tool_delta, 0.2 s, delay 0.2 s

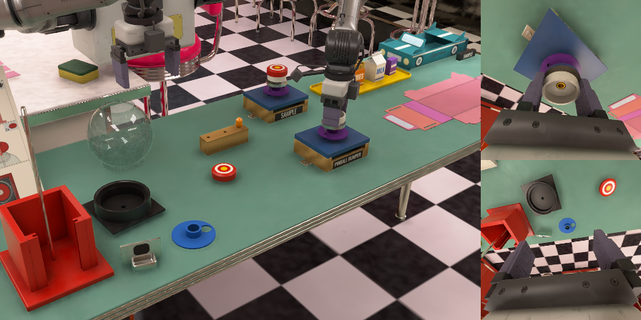R -168 428 1009, 0 100 0, 81 0 59, 94. L 237 626 1232, 0 100 0, 41 0 91, 50. Camera 731, 1 52 85, 100 -2 0

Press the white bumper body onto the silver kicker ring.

R500499500500500500500 L500500504500500500497
